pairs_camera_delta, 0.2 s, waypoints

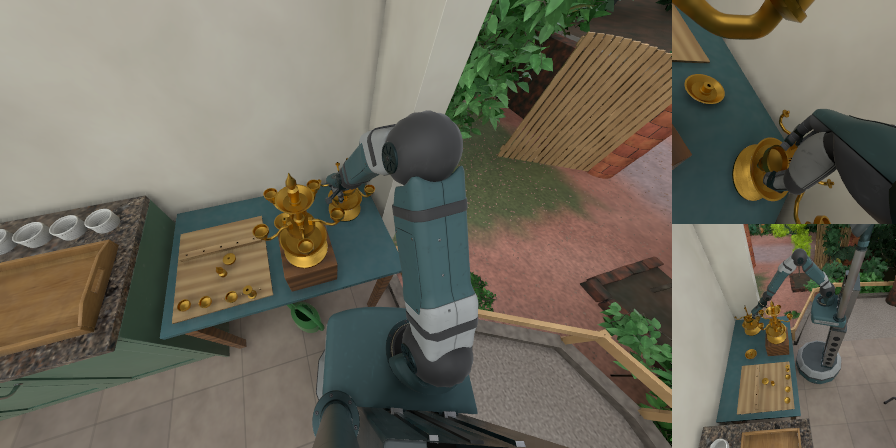R 5 -113 881, 14 49 86, -49 -72 49, 24, tips 15 19 125, 15 72 126, 6 45 62. Base. Head 3 56. Camera 895, 0 -56 -83

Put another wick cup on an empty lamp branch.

position x=+0 y=+0 z=+0 grip=-15 thumb thumb_x=+0 thumb_y=+8 thumb_z=-1 index index_x=+1 index_y=-7 index_z=-1 middle middle_x=+0 middle_y=+0 middle_z=+0 | base forward=+0 left=+0 turn_left=+0.0
